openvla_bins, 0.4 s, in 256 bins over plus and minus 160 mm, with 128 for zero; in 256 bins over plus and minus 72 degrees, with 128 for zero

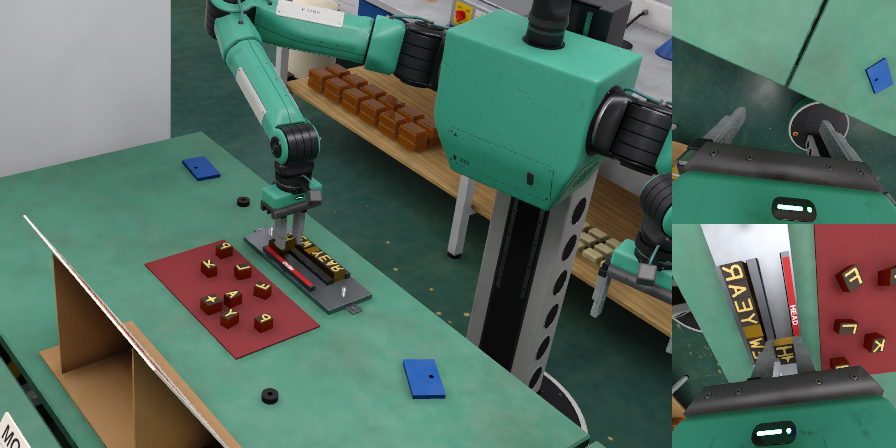R -92 30 1852, -9 85 51, -79 25 -56, 27. L 444 151 1412, -9 85 52, -78 -39 49, 110. Base. Camera 1055, 9 -85 -52

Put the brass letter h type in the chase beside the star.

125 141 138 128 128 128 1 128 128 128 128 128 128 255 128 128 128
